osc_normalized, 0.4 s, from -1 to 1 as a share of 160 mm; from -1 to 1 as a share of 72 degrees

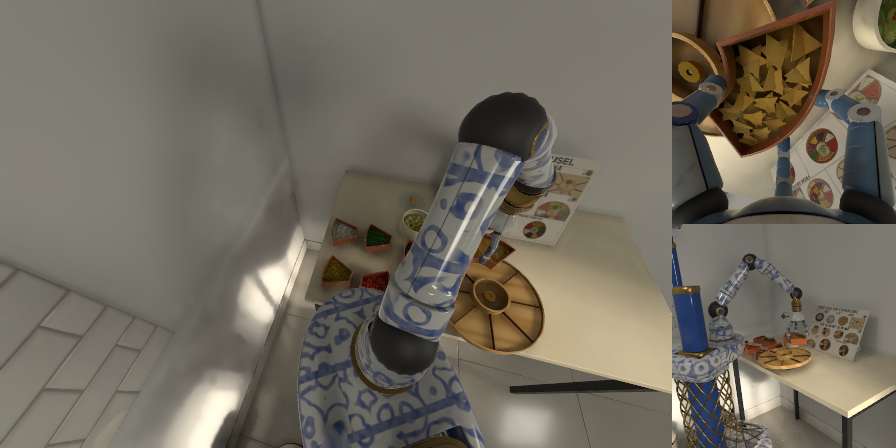R 272 -401 128, -2 2 -100, 87 -49 -2, 91, tips 0 -75 145, 37 21 147, -37 21 147. Base. Camera 9 131 775, 55 -16 -82, -27 -96 0

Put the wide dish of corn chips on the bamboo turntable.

[-0.220, -0.161, 0.003, -0.004, -0.002, 0.008, -0.07, 0.000, 0.000, 0.000, 0.000, 0.000, 0.000, 0.000, 0.000, 0.000, 0.000, 0.000, 0.000]
